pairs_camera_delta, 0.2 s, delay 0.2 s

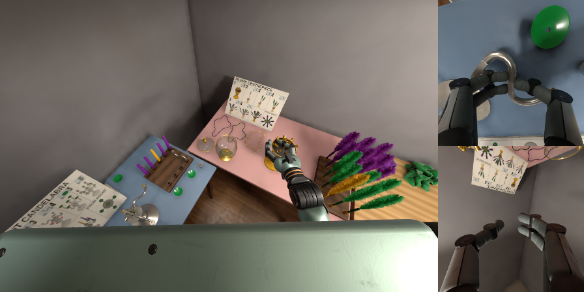R 234 -11 607, -10 -68 73, -98 21 6, 23, tips 0 -20 145, 12 20 147, -12 20 147. L -426 527 713, 4 50 87, -67 65 -34, 5, tips 0 12 128, 12 -10 130, -12 -10 130. Base. Camera 1683, 0 -54 -84

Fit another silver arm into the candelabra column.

R: position x=+0 y=+0 z=+0 grip=+1 thumb thumb_x=+0 thumb_y=-1 thumb_z=+0 index index_x=+0 index_y=+0 index_z=+0 middle middle_x=+0 middle_y=+0 middle_z=+0 | L: position x=+5 y=-9 z=-7 rotation rx=-1.4 ry=-0.7 rz=-11.4 grip=-5 thumb thumb_x=+0 thumb_y=-13 thumb_z=-7 index index_x=+0 index_y=+11 index_z=-6 middle middle_x=+0 middle_y=+11 middle_z=-6 | base forward=+0 left=+0 turn_left=+0.0
